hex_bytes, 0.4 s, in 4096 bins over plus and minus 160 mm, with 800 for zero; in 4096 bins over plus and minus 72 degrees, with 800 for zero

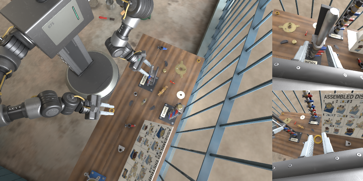R -124 891 136, 76 65 -3, -4 0 -100, 23. L 73 1041 400, 69 65 -33, -42 -1 -91, 48. Base. Camera 2016, 0 97 25, 100 0 0

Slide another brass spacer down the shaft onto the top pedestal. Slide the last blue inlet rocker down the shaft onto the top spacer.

970319A7082C8047DDFE39DC6004E072A7FD8BF902800800800
